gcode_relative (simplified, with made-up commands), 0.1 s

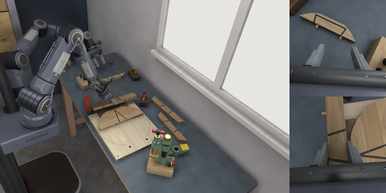R 522 -126 77, 57 -5 -82, -9 -100 0, 40. L 626 265 115, 21 -53 -82, -92 -38 1, 59. Base. Camera -51 -1126 1020, 50 61 -61, 81 -58 9

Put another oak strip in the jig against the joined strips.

T1 G91 G1 X-5.8 Y-22.9 Z0.6 A0.0 B-0.1 C0.4 S0.5
